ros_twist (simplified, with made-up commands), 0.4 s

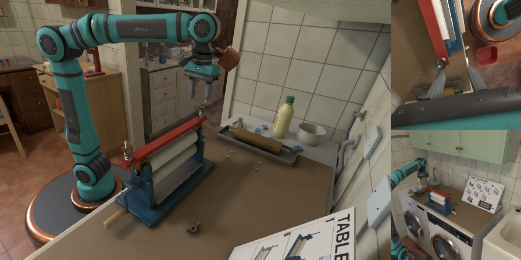R 584 -78 254, 0 0 -100, -87 49 0, 52. Base. Camera 626 -763 510, -6 87 -49, 99 10 7

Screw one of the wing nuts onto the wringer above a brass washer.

twist: {linear: {x: -0.032, y: -0.091, z: -0.004}, angular: {x: 0.01, y: -0.01, z: -0.02}}
gripper: {position: 0.053}
cmd_vel: {linear: {x: 0.000, y: 0.000}, angular: {z: 0.000}}
